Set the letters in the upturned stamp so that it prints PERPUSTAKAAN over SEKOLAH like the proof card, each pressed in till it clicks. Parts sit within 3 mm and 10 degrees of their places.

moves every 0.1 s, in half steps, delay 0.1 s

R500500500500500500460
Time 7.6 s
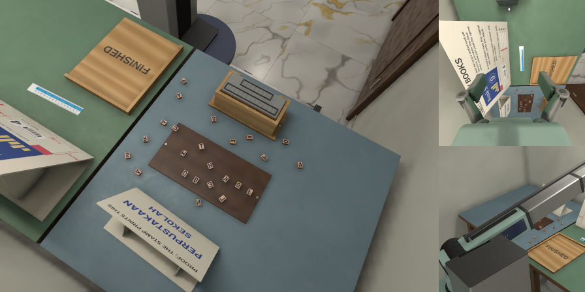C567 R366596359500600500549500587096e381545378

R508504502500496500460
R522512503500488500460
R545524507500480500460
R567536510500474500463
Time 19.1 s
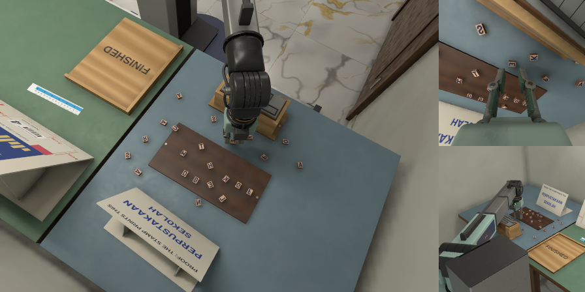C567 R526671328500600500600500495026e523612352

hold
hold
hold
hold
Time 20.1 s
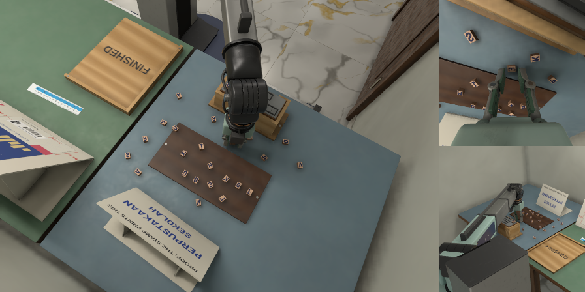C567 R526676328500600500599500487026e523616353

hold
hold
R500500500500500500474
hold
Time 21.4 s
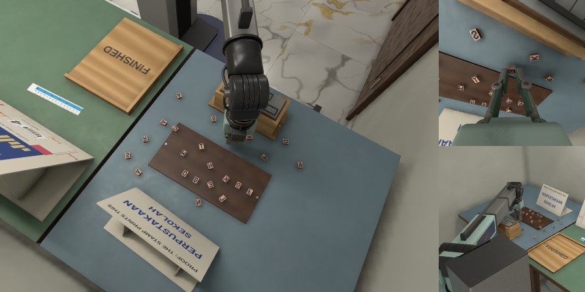C567 R526668329500600500600500498015e523609354

R498416549500438500500
R499424563500432500500
R499434573500432500500
R499444584500430500500
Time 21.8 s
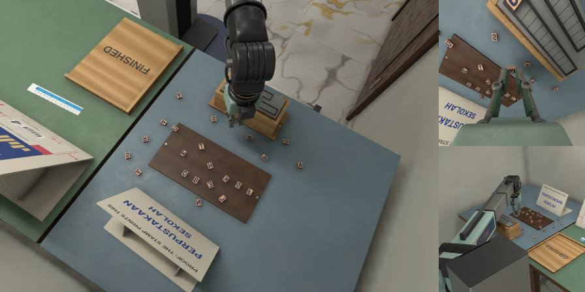C567 R525655338500600500594500535015e523597363

R498456587502430500500
R498468587502430500500
R499482584502432500500
R499498565500438500500
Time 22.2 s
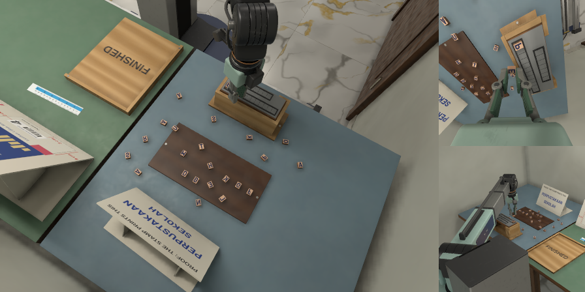C567 R525649353500600500573500569015e522592378

R499508543500446500500
R499514522500460500500
R500512508500476500500
R500508502
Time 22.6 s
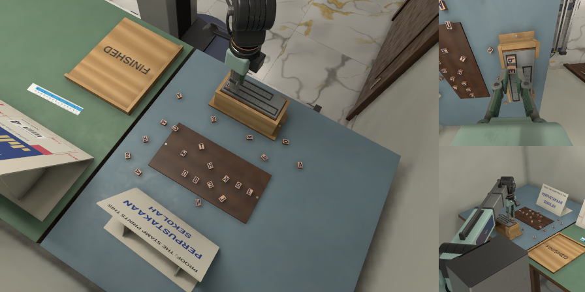C567 R525650358500600500552500585015e522593383

R500504500500496500500
hold
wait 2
R500506500
R500512500500498500500
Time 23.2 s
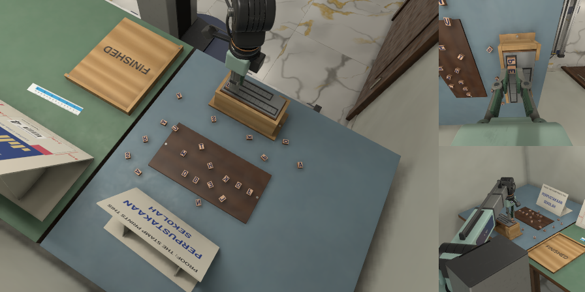C567 R525651358500600500551500586015e522594383

R498518500
R498520502
R498522502
R498522502
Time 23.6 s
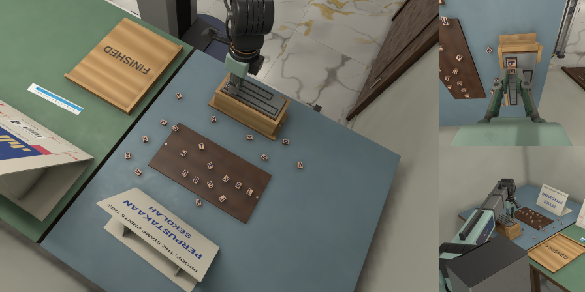C567 R525654359500600500550500587015e522597384

R500518500
hold
R500508500
R500500500
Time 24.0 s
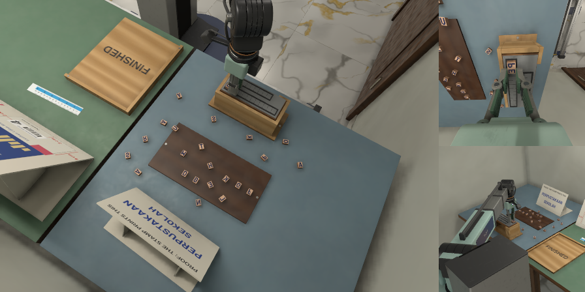C567 R525654359500600500550500587015e522597383

R500498500
hold
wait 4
R500500500500500500510
R500500500500500500507
